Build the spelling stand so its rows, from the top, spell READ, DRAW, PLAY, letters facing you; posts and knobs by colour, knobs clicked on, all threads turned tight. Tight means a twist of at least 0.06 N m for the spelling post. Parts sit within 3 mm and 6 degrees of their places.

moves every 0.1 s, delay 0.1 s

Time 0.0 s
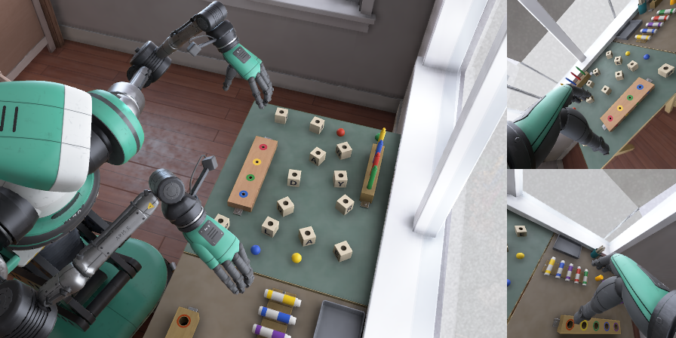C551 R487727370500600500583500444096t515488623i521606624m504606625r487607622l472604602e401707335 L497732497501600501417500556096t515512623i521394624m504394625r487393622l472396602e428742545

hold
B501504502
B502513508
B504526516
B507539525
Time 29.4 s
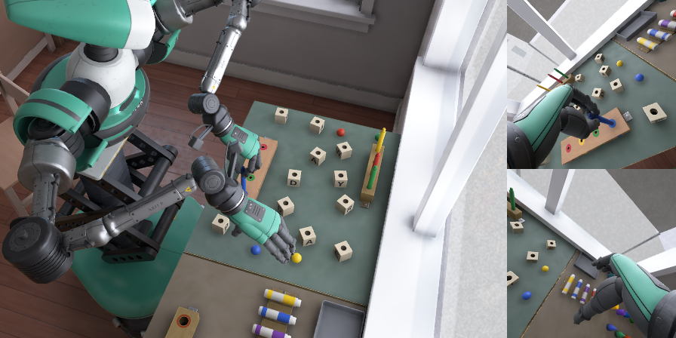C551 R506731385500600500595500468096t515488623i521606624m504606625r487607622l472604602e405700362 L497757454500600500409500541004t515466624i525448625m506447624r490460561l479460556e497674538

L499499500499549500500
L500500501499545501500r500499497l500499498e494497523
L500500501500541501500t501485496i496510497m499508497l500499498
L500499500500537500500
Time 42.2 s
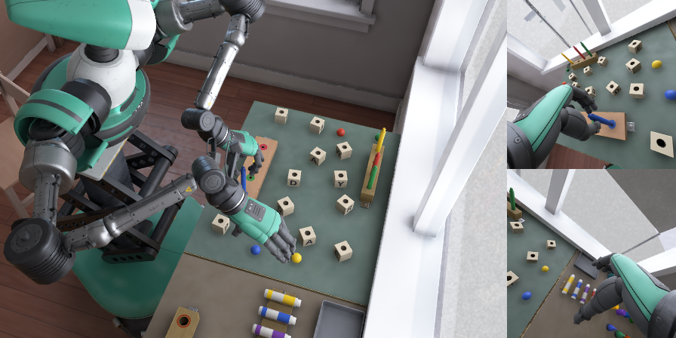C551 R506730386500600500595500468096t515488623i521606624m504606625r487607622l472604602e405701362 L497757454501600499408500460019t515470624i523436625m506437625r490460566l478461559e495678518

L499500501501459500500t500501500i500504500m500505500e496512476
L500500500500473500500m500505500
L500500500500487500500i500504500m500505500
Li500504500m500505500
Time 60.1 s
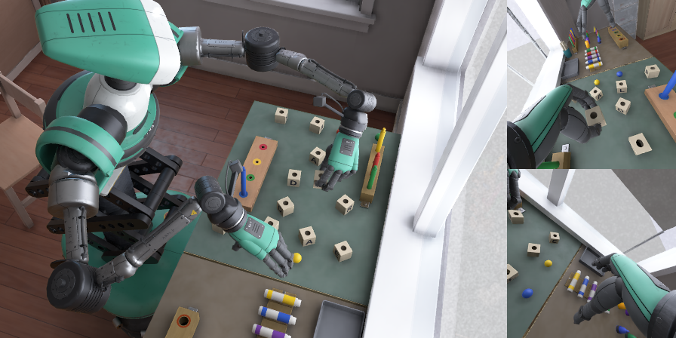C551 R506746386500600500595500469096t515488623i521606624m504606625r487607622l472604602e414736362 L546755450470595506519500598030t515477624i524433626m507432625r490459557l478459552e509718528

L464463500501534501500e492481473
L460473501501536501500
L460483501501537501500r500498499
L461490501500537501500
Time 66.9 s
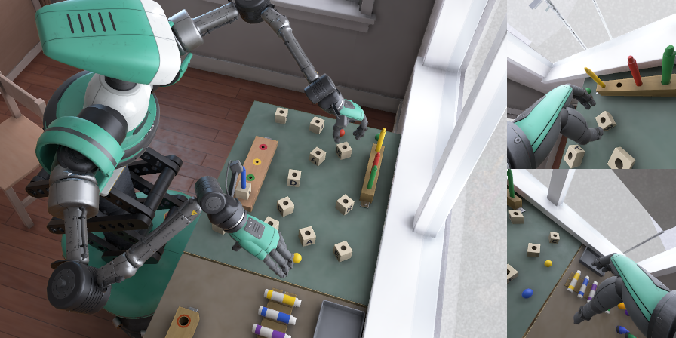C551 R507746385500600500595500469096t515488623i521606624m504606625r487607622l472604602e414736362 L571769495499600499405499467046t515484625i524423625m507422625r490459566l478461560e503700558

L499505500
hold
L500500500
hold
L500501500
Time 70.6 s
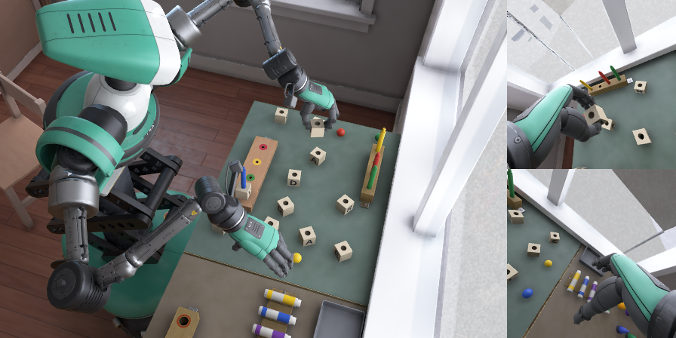C551 R506746386500600500595500469096t515488623i521606624m504606625r487607622l472604602e414736362 L540742478502600499400502503030t515475624i524430625m506431625r490457556l478459551e496689563

L448498471500514501500e498490491
L448499471500513500500e499490487
L448501471499512500500e499489483
L448501471499511500500
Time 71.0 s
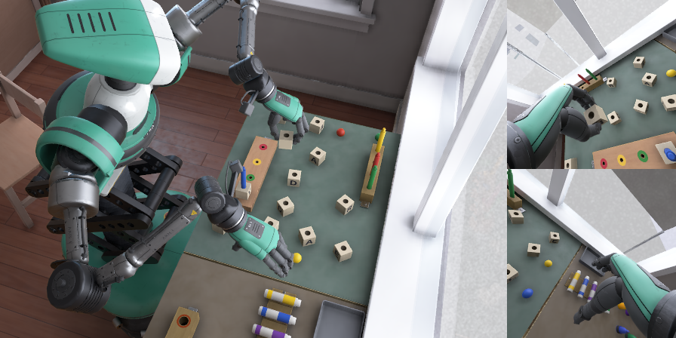C551 R506746386500600500595500469096t515488623i521606624m504606625r487607622l472604602e414736362 L519742466502600499402502521030t515475624i524430625m506431625r490457556l478459551e495684557

L449501472500510501500
L455502476500508501500
L463503480500506501500
L474503486500504500500
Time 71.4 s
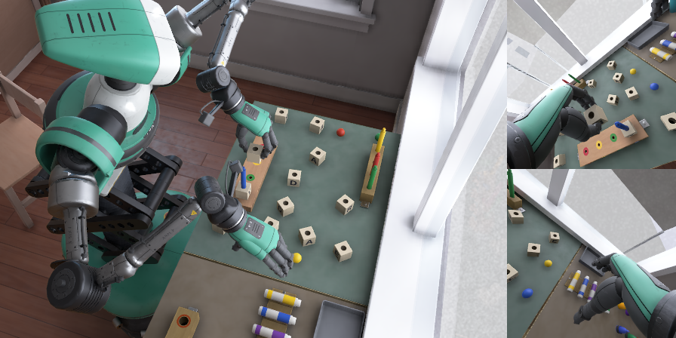C551 R506746385500600500595500469096t515488623i521606624m504606625r487607622l472604602e414736362 L502742457502600499405502532030t515475624i524430625m506431625r490457556l478459551e495681550

L484503491e499495489
L493502496499501500500e498496496
hold
hold
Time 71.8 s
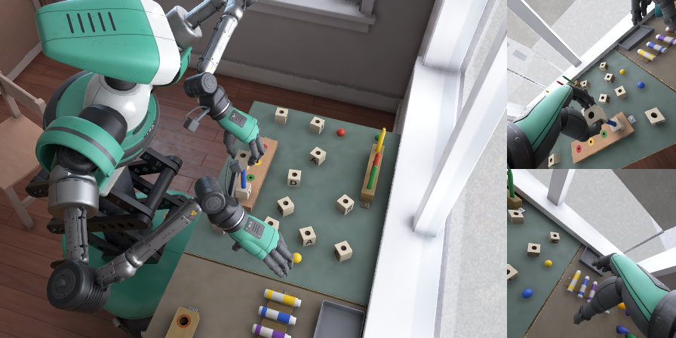C551 R506746386500600500595500469096t515488623i521606624m504606625r487607622l472604602e414736362 L496743454502600498406502534030t515475624i524430625m506431625r490457556l478459551e494679544

hold
hold
L499504500502501501500
L499508499503501501500
L500512499
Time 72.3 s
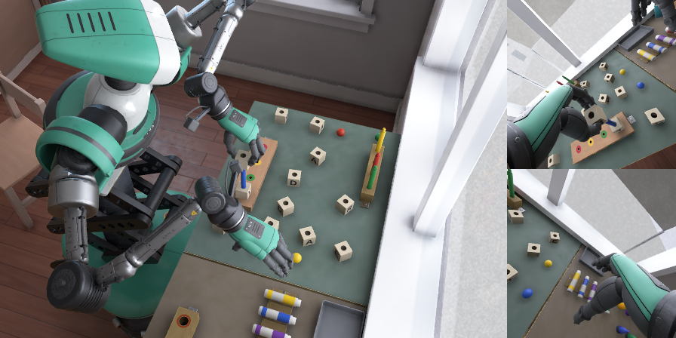C551 R506746386500600500595500469096t515488623i521606624m504606625r487607622l472604602e414736362 L496744454501600500406501535030t515475624i524430625m506431625r490457556l478459551e495679543

L500514500
L500517501
L500521501
L500527500
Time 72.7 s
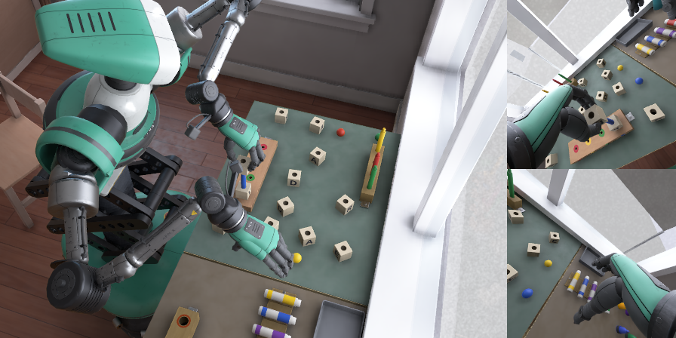C551 R506746386500600500595500469096t515488623i521606624m504606625r487607622l472604602e414736362 L496751454501600501406501535030t515475624i524430625m506431625r490457556l478459551e497682542

L500533500e506508490
L499531500
L499525500
L500515500
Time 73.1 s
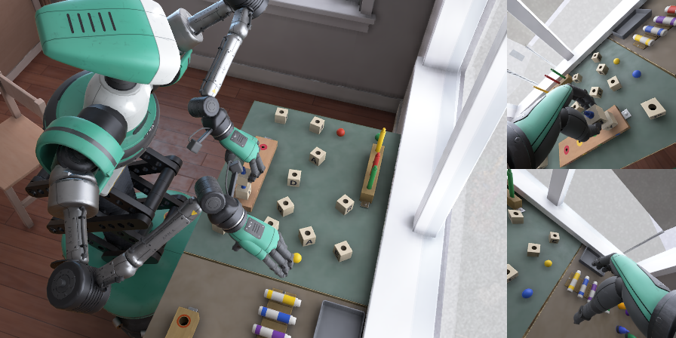C551 R506746385500600500595500469096t515488623i521606624m504606625r487607622l472604602e414736362 L496763454501600501406500535030t515475624i524430625m506431625r490457556l478459551e499685538

L500510500t500490497i499505499m500506498
L500504500t500496500i500502500m500502500
L500502500t500501500i500499500m500499500
Lt500501500i500499500
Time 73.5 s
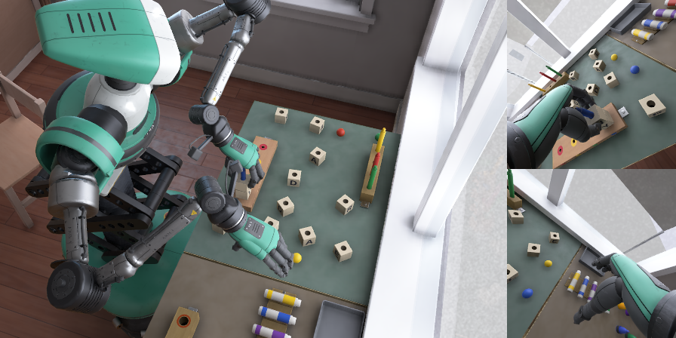C551 R506746386500600500595500469096t515488623i521606624m504606625r487607622l472604602e414736362 L496767454501600501406501535031t515475624i524430625m506430626r490457556l478459551e500686537

Lt500501500i500498500m500498500
Lt500502500i500497500m500497500
Lt500504500i500496500m500496500
Li500498500r500501502l500501501
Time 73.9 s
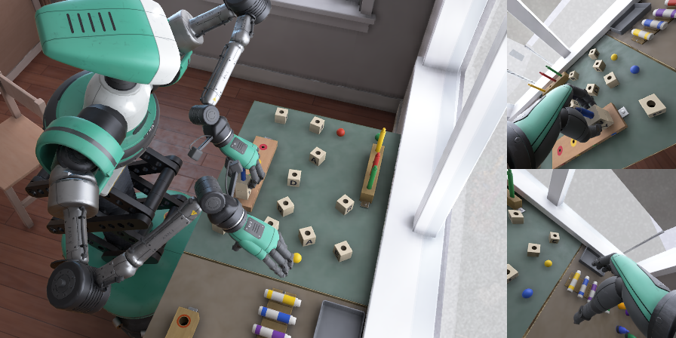C551 R506746386500600500595500469096t515488623i521606624m504606625r487607622l472604602e414736362 L496767454501600501406501535035t515477625i524428625m506428626r490457556l478459551e500686537

Lr500503503l501503503
L499496500r500502506l500502505
L499490500r500501504
L500479500r500500503l500500502
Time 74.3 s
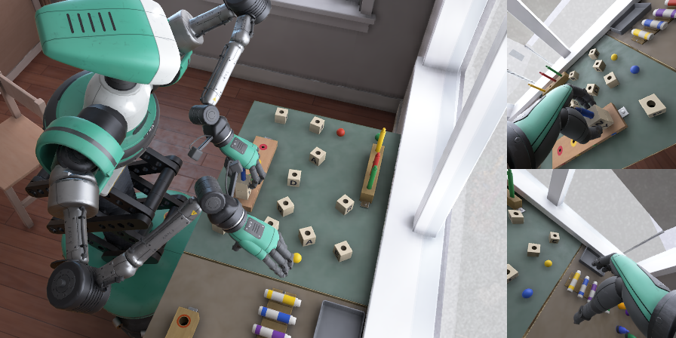C551 R506746386500600500595500469096t515488623i521606624m504606625r487607622l472604602e414736362 L496766454501600501406500535041t515481625i524425625m506425626r490460561l478461555e500686537

L500467500r500500502l501499503e491487510
L501463501t500495500i500504501m500506500r500500504l501500504e489485511
L501466501r500500504
L510474501i500505500
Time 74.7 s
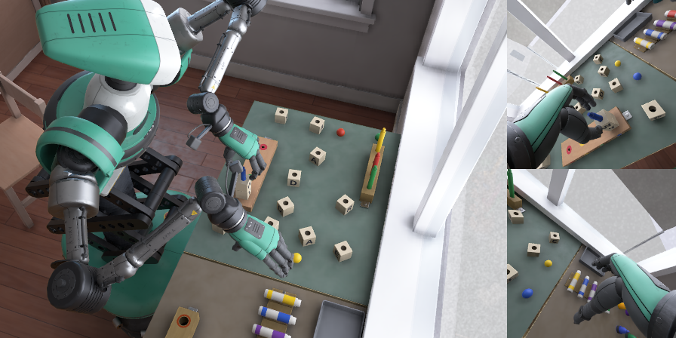C551 R506746386500600500595500469096t515488623i521606624m504606625r487607622l472604602e414736362 L497754454501600501406501535036t515479625i524427626m506428626r490460565l479461559e496681542

L525481501500499500500t500494499m500503499r500500501
L541487501t500499500m500500499
L551493501e505510511
L556498502500499500500m500499500e506511509
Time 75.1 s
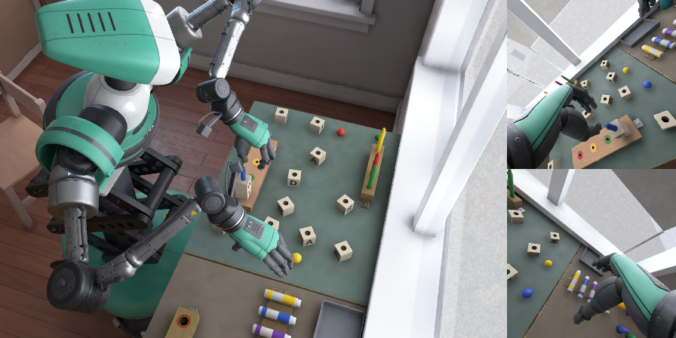C551 R506746386500600500595500469096t515488623i521606624m504606625r487607622l472604602e414736362 L508746454501600501406501534028t515474624i524431625m506431625r490460566l479461560e497683546

L558499503e506511506
L558499503499499500500e508514503
L558500502e508513498
L559501502e508513495
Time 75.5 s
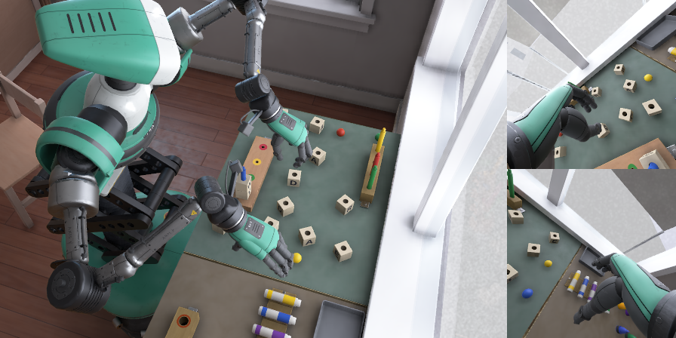C551 R506746386500600500595500469096t515488623i521606624m504606625r487607622l472604602e414736362 L531746455500600501406500533030t515475625i524431625m506431625r490460566l479461560e500688548

L558500502e507511492
L558500502500499500500e508513488
L558499501e508513483
L557500501499499499500e508514481
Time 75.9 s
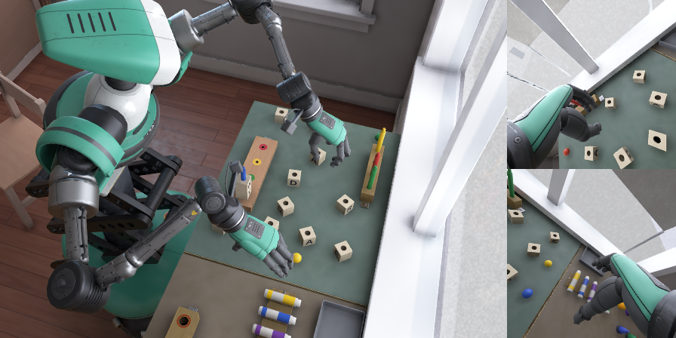C551 R506745386500600500595500469096t515488623i521606624m504606625r487607622l472604602e414736362 L555746456499600501405499533030t515475625i524431625m506431625r490460566l479461560e503693543

L556501501e508516478
L551501501499499499500e507515476
L543502501
L530502500
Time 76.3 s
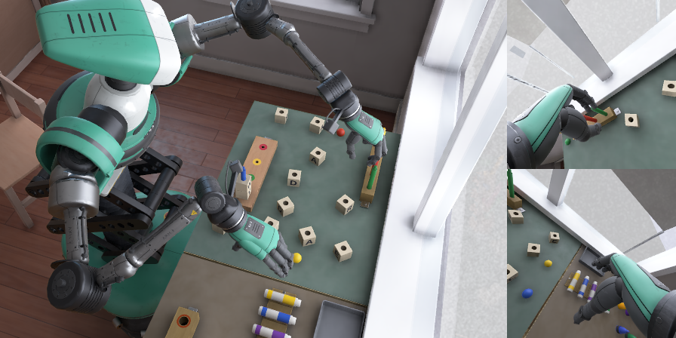C551 R506746386500600500595500469096t515488623i521606624m504606625r487607622l472604602e414736362 L577747457499600501405499532030t515475625i524431625m506431625r490460566l479461560e506700533

L517504500
L507504499
hold
L500500499
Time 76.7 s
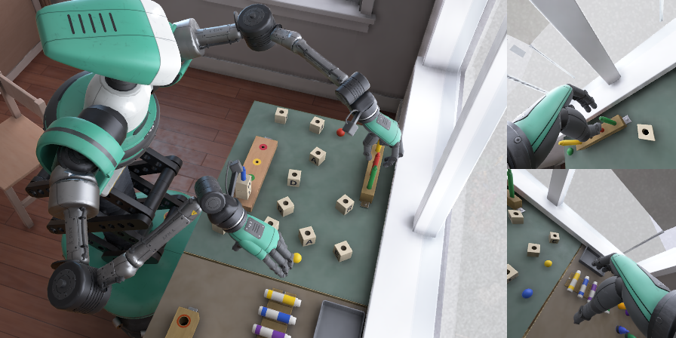C551 R506746386500600500595500469096t515488623i521606624m504606625r487607622l472604602e414736362 L584749457499600500405499531030t515475625i524431625m506431625r490460566l479461560e507702530

hold
hold
L499505500
L499510500
L499515500
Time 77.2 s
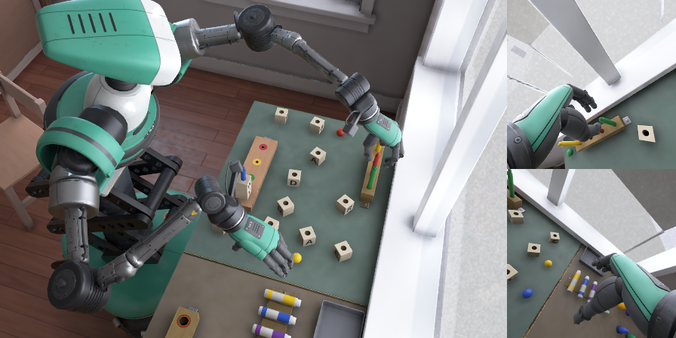C551 R506746386500600500595500469096t515488623i521606624m504606625r487607622l472604602e414736362 L584750457500600500405500531030t515475625i524431625m506431625r490460566l479461560e507703530

L500517500
L500518500
L500516500
L499512501
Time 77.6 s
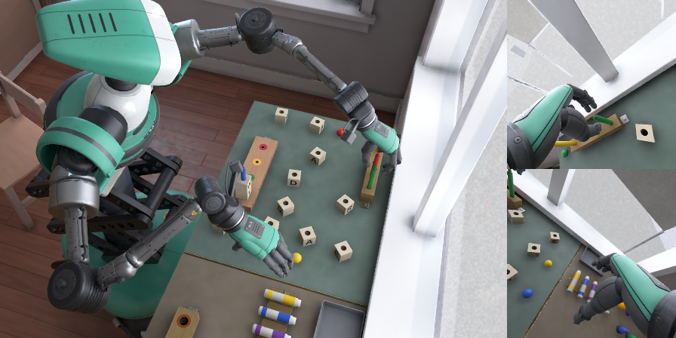C551 R506746386500600500595500469096t515488623i521606624m504606625r487607622l472604602e414736362 L584756456500600500405500531030t515475625i524431625m506431625r490460566l479461560e508705531

L500508501t500496500i500503500m500502501
L500504500t500494500i500505500m500504501
L500502500i500505500m500505500
Lt500495500i500505500m500506500
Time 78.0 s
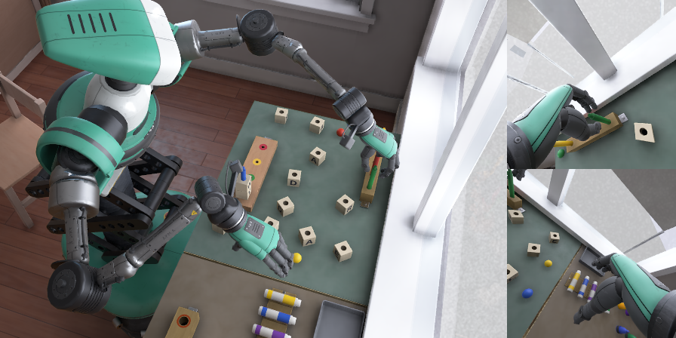C551 R506746386500600500595500469096t515488623i521606624m504606625r487607622l472604602e414736362 L584760457500600500405500531023t515471625i524435626m506433626r490460566l479461560e508707531

Lt500495500i500505500m500506500
Lt500495500i500506500m500505500
Lt500495500i500506500m500506500
Lt500495500i500506500m500506500
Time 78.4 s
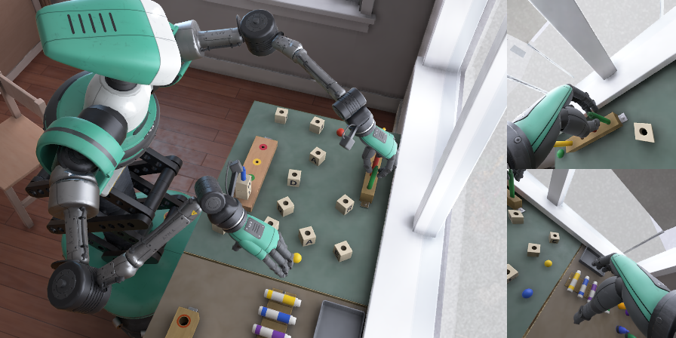C551 R506746386500600500595500469096t515488623i521606624m504606625r487607622l472604602e414736362 L584760457500600500405500531010t515465625i524441626m506440626r490460566l479461560e508707531

Lt500499500i500503500m500506500
Lt500496499i499502499m500502499
Lt500493498i499502499r500500498l500500498
Lm500501498r500500497l500500497
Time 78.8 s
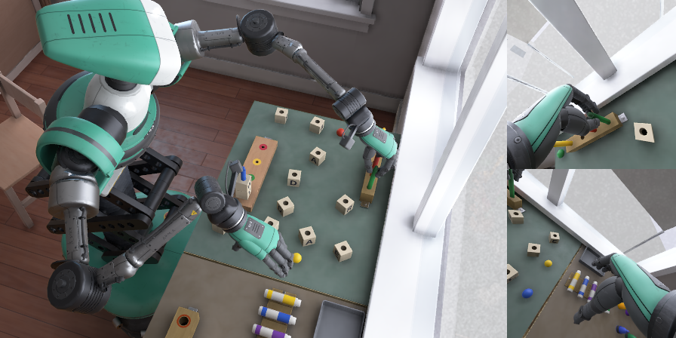C551 R506746386500600500595500469096t515488623i521606624m504606625r487607622l472604602e414736362 L584760457500600500405500531007t515465625i524443626m506444626r490460566l479461560e508707531

Lr500500497
Lt501495498i499503499r500500497l501499498
L499496500
L499490500e498493499
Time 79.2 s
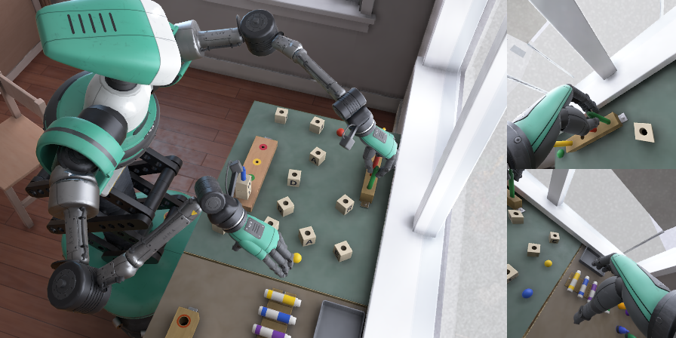C551 R506746386500600500595500469096t515488623i521606624m504606625r487607622l472604602e414736362 L584760457500600500405500531007t515464625i524443626m506443626r490460562l479460557e508707531

L500482500i500503499r500499499l500500499
L500476500
L495478501500499500500
L487483502500498500500
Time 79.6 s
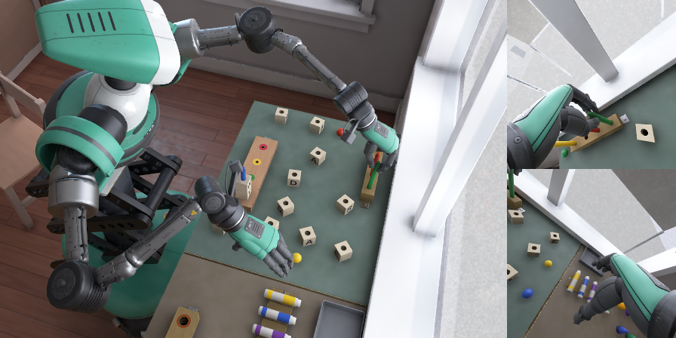C551 R506746386500600500595500469096t515488623i521606624m504606625r487607622l472604602e414736362 L584753457500600500405500531007t515464624i524443626m506443625r490459561l479460555e507703531

L474487505500495500500
L459491508500491500500e492477524
L448493510500487500500
L444495511500485500500
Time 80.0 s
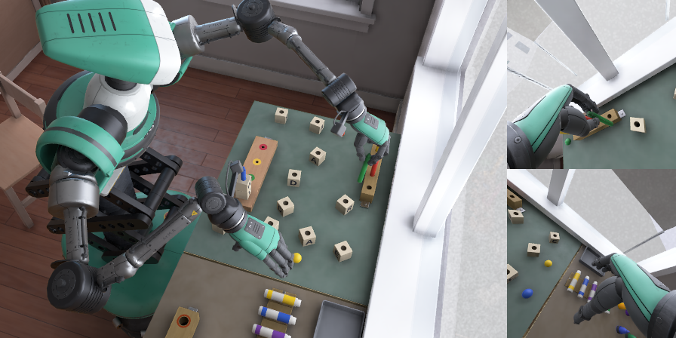C551 R507746386500600500595500469096t515488623i521606624m504606625r487607622l472604602e414736362 L574749458500600500403500525006t515464624i524443626m506443625r490459561l479460555e505698537

L444497511500483501500
L444499510501481501500e490482509
L444500510501480501500e489480502
L443499510501480501500e490482499
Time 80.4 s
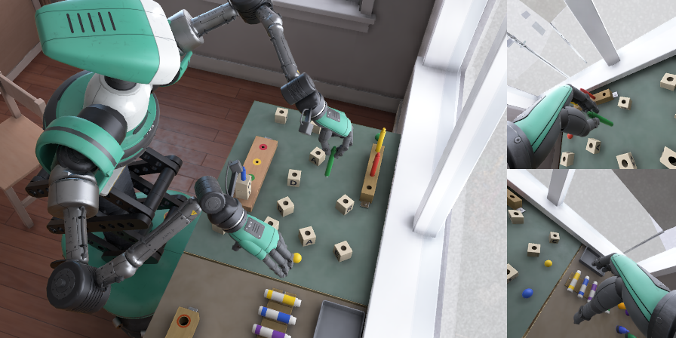C551 R506746386500600500595500469096t515488623i521606624m504606625r487607622l472604602e414736362 L552747463500600499400501502006t515464624i524443626m506443625r490459561l479460555e502690545

L443500510501480501500e491485497
L443500510501481501500e492486495
L444501510501482501500e492487493
L444500510500484501500e492487492
